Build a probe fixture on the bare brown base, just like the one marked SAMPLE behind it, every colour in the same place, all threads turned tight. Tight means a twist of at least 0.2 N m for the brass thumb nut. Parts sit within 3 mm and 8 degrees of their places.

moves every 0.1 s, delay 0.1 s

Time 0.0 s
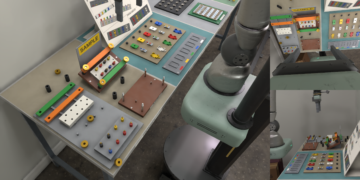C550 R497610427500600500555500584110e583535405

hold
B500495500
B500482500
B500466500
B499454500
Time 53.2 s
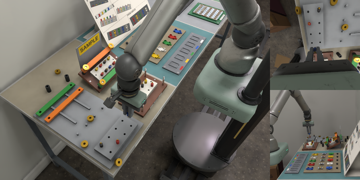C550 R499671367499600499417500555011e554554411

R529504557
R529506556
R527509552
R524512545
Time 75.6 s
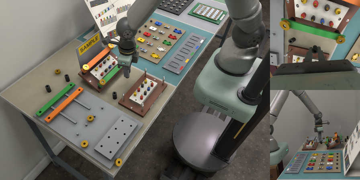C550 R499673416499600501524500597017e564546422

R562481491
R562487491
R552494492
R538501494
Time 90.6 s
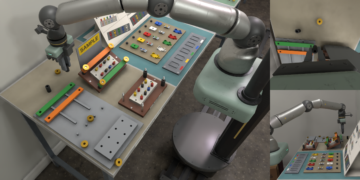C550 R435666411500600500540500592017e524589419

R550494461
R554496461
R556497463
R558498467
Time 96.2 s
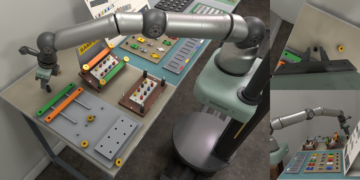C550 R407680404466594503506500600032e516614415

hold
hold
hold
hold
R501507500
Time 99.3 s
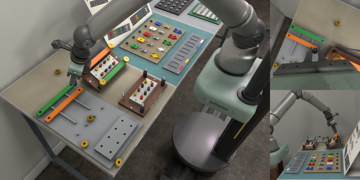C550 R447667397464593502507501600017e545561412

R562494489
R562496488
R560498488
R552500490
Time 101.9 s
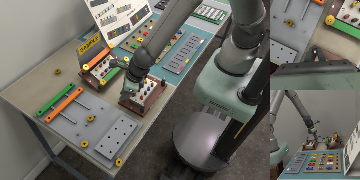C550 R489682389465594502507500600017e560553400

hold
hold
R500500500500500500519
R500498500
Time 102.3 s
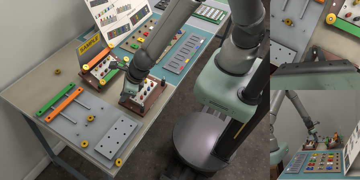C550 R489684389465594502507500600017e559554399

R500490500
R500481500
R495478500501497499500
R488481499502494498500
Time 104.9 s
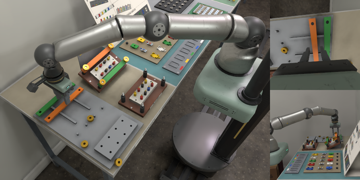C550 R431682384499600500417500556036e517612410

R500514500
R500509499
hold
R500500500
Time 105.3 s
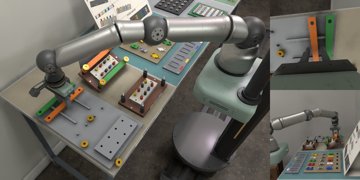C550 R431688383500600500417500556036e517616409

hold
R500500500500500500478
R500500500
hold
hold
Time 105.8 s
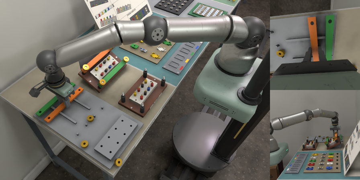C550 R431688383500600500417500556021e517616409

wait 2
R501491500500500500490
R503480501
R512469504
R524463508
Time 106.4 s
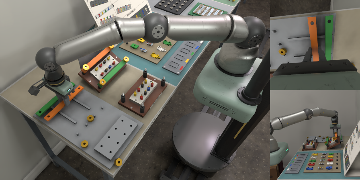C550 R432682384500600500417500556021e518607412

R536464512
R546472515
R553480517
R558485518
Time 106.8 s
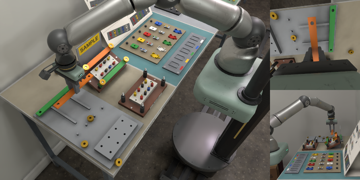C550 R449668389499600500417500556021e531576422

R560491519
R561496519
R561500519
R561504519
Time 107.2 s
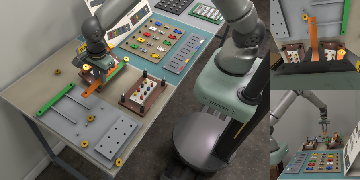C550 R472664397499600500417500556021e544560428

R557510518
R551516516
R536519511
R520518506
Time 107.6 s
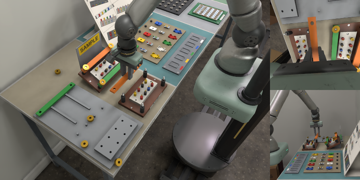C550 R497668405500600500417500556021e559549431

R508513502
hold
hold
hold
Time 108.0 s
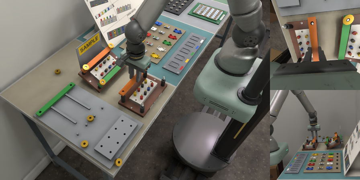C550 R502674406500600500417500556021e559549431

hold
R500500501
hold
R500500500
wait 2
R500501500
hold
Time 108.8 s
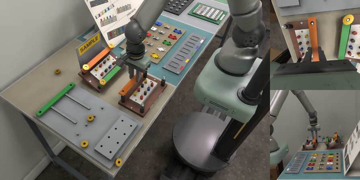C550 R502674406500600500417500556021e558549431

R500503500
R500505500
R500506500
R500505500
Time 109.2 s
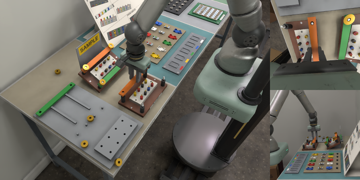C550 R502676406500600500417500556021e557550431

R500505500
R500505500
R500505500
R500505500
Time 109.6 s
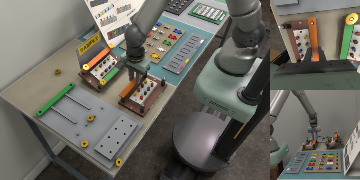C550 R502678406500600500417500556021e556551431

R500505500
R500505500
hold
hold
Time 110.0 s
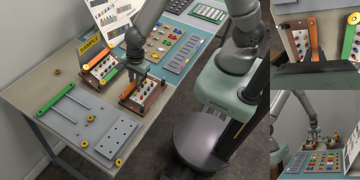C550 R502680406500600500417500556021e554552431

hold
R500500500500500500510
R500498500500500500507
R500489500
R500480500
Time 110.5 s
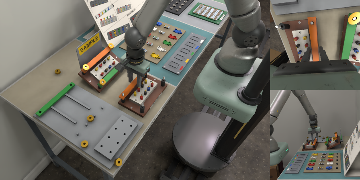C550 R502680406500600500417500556028e555552431

R498476499
R493477498499500500500
R479484496498500501500
R464492493497500502500
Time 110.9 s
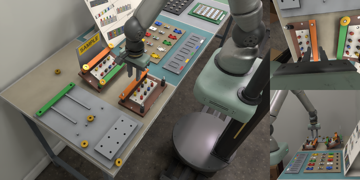C550 R500669406500600499417500556028e559549432

R449499489496500502500
R440502487495500503500
R436504487495500503500
R436506486495500504500
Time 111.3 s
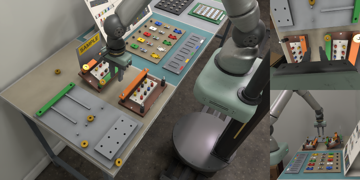C550 R476669401497600493417501556028e545560433

R436508486495500504500
R436508486495500504500
R436510486495500504500
R437512486496500505500
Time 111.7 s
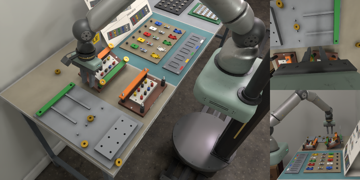C550 R448672395492599485417501556028e529579431

R442513488496500504500
R449514489496500504500
R462515491497500503500
R475514494498500502500
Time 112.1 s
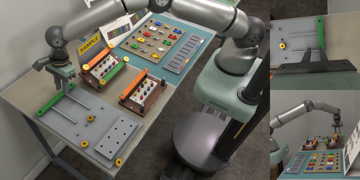C550 R425678390487597480417501555028e517605423

R487509497
R495504498
hold
hold
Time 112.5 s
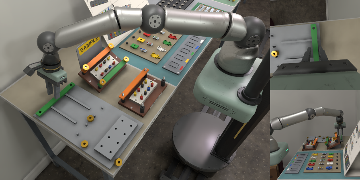C550 R420681389486597478417501555028e516613420

R500500500500500500508
hold
hold
hold
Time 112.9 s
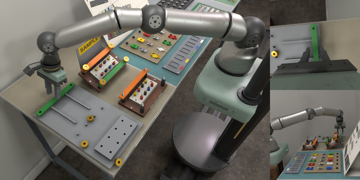C550 R420681389486597478417500555036e516613420

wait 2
R500506501
R501512502500500501500
R501515502
R500512501
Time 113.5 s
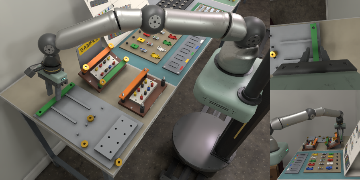C550 R420684389486597478417500555036e516613421

R500508500
R500503500
hold
hold
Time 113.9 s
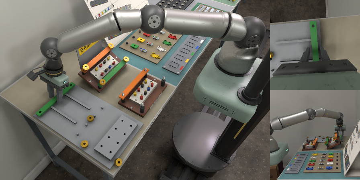C550 R420687389485596478417500555036e516613422

R500500499500500500478
hold
R500500500
hold
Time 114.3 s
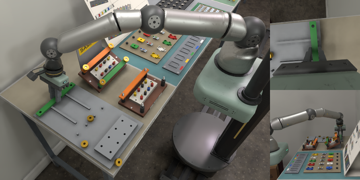C550 R420687389485597478417500555021e516614422

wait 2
R503489499500500500490
R508479496
R522474489
R535475482
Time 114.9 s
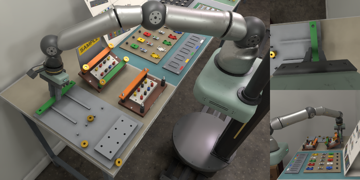C550 R422682388485596478417500555021e517608423

R548476478
R557481476
R564486477
R568489480
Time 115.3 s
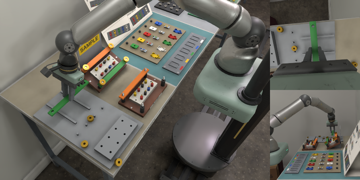C550 R441673379484596478417499556021e527581425

R569493487
R569495495
R570496504
R569498512
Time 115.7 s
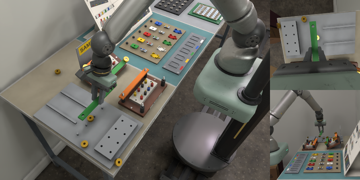C550 R471669374484596478417499556021e544561425

R567501520
R565503525
R561505528
R556507530
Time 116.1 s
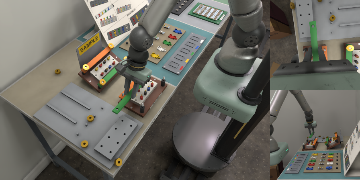C550 R504669383484596478417499556021e566545431

R543510524
R527513515
R513510507
R505504503
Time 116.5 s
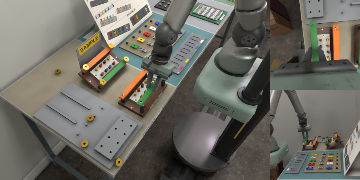C550 R520673392485596478417499555021e572542433

hold
R499500500
hold
hold
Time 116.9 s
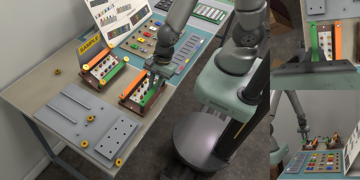C550 R520674392485597478417500555021e572542433

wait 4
R500501500
R499502500
R499504500
R500505500
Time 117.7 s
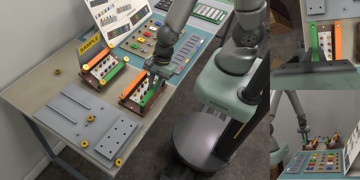C550 R520675392485597478417500556021e570543433

R501505500
R500505500
R500505500
R500505500
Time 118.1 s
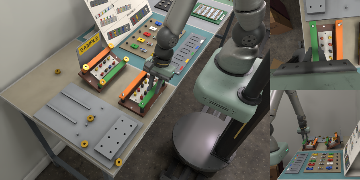C550 R520677392485597478417500555021e568544433

R500505500
R500505500
R500504500
R500503500
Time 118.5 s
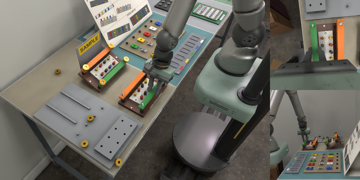C550 R520679392485597478417500555021e566545432

hold
hold
R500500500500500500510
R500498500500500500507
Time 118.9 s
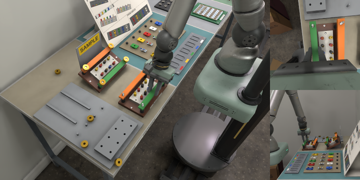C550 R520679392485597479417500555021e566545432

R500490500
R499483499
R492483497
R481487492502499499500
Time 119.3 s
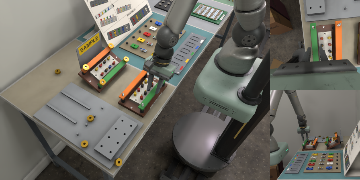C550 R519674392485597479417499556028e571543433

R466491485504497498500
R453496480505496497500
R444500477506495497500
R441502475507495497500
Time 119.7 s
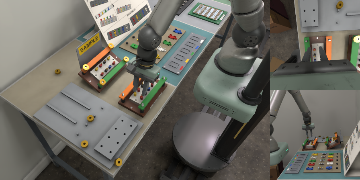C550 R500671384490598485414499550028e558549428

R440505475507496497500
R440507475506496497500
R442508475506495497500
R445510477506495497500
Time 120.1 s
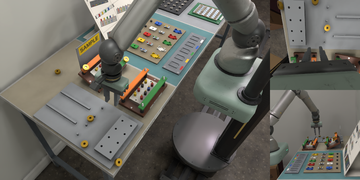C550 R474674373497600495410500544028e539566418

R455512481505496498500
R467514486503498499500
R482515493501499500500
R494516498
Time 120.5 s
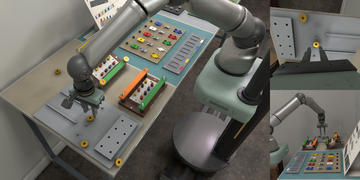C550 R459680367500600500409500540028e529582410

R500510499
R500504499500500500500
hold
hold
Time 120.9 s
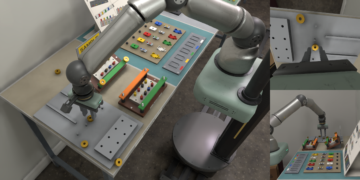C550 R459683366500600500408500540028e528584409

R500499500500500500512
hold
hold
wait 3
R500506500
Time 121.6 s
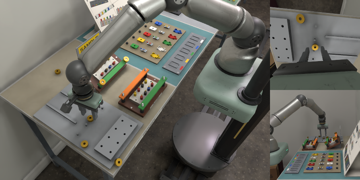C550 R459683366500600500408500540040e528584409

R500512500
R500515500
R500514501
R499509501
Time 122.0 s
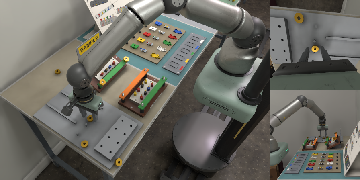C550 R459688366500600500408500540040e526587409

hold
R500500500
hold
R500500500500500501481
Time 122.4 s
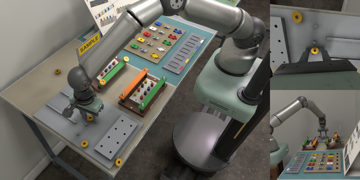C550 R459689367500600500408500540040e526587409

hold
R500500500500500500500
hold
R500500500500500500495
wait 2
R502489501500499500500
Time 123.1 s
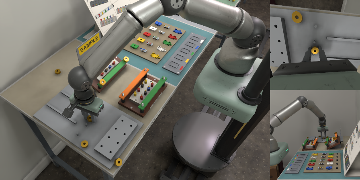C550 R459689367499600500408499540024e526587409

R507478504500496500500
R520471512500487500500
R533470520500477500500
R546472528500469500500
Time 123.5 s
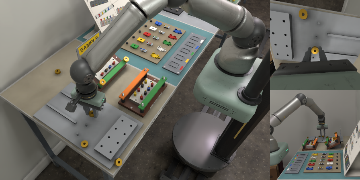C550 R463682369499600500405499532024e530579412

R554478532500464499500
R558484534501461499500
R559488535501460499500
R559491535500460499500
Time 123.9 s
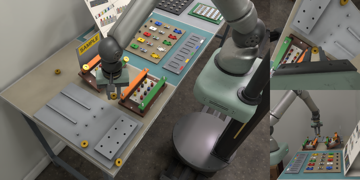C550 R485671382499600500402499480024e544560427

R559494536500460499500
R560498536500460500500
R559501535500460499500
R554504533500463499500
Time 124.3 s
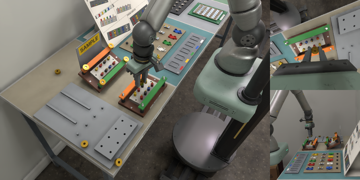C550 R514669400499600499437499423024e567545441

R546507528500468499500
R533511519500477499500
R519512511500487500500
R508508505500494500500
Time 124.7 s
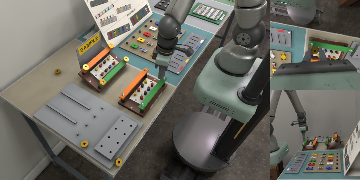C550 R532673411500600499474499404024e576542445

hold
R500500500
hold
hold
